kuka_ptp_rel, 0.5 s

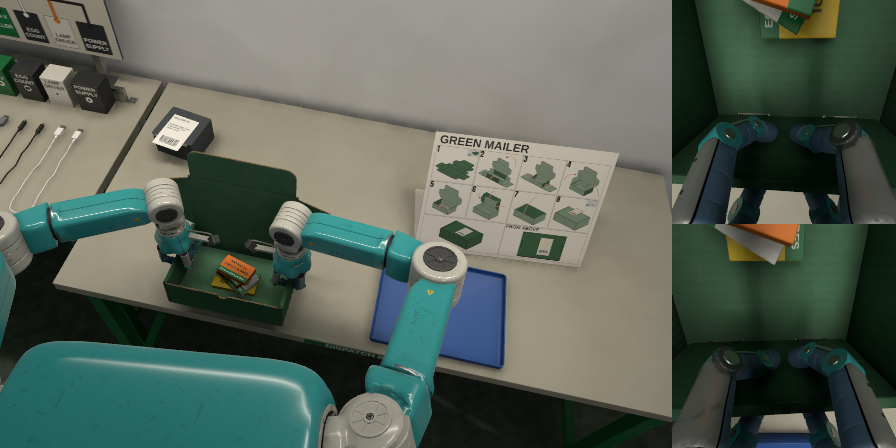R joints 73 38 -76 97 -100 83 -54, 441 -117 929, -1 0 -100, 61 -79 0, 10, tips 0 -13 121, 14 0 122, 0 10 123, -10 0 122. L joints 68 37 -69 91 -105 88 -77, 471 136 928, 1 1 -100, -80 -60 -1, 10, tips 0 16 121, 16 0 122, 0 -8 122, -8 0 121. Torso joints 510. Base. Camera -133 -191 1983, 57 -1 -82, 7 -100 6

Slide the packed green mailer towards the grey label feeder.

R: PTP_REL {A1 0.46, A2 -0.04, A3 -0.17, A4 -1.81, A5 0.71, A6 -0.42, A7 -8.37}
R: GRIP(0.0)
R: SET_thumb({thumb_x 0.0, thumb_y 3.2, thumb_z -3.2})
R: SET_index({index_x -3.0, index_y 0.0, index_z -5.0})
R: SET_middle({middle_x 0.0, middle_y -3.9, middle_z -6.0})
R: SET_ring({ring_x 3.9, ring_y 0.0, ring_z -6.0})
L: PTP_REL {A1 -1.35, A2 1.34, A3 0.32, A4 5.25, A5 -0.64, A6 0.81, A7 9.97}
L: GRIP(0.0)
L: SET_thumb({thumb_x 0.0, thumb_y -2.0, thumb_z -2.0})
L: SET_index({index_x -3.0, index_y -1.0, index_z -4.0})
L: SET_middle({middle_x 0.0, middle_y 2.0, middle_z -3.0})
L: SET_ring({ring_x 2.0, ring_y -1.0, ring_z -3.0})
